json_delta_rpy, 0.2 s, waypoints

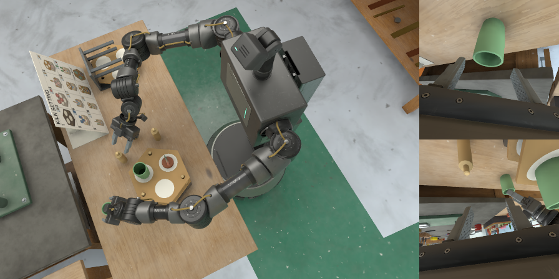R 640 -45 230, 55 38 -75, -55 83 1, 58. L 790 163 109, 50 -35 -79, 58 82 0, 82. Base. Camera 420 487 1495, -11 -31 -94, -93 37 -2

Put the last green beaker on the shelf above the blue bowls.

{"right": {"position": {"x": 25.2, "y": -31.4, "z": -70.0}, "rotation": {"roll": -2.9, "pitch": 2.5, "yaw": -9.0}}, "left": {"position": {"x": 0.2, "y": -0.3, "z": 0.4}}, "base": {"forward": 0.0, "left": 0.0, "turn_left": -0.1}}
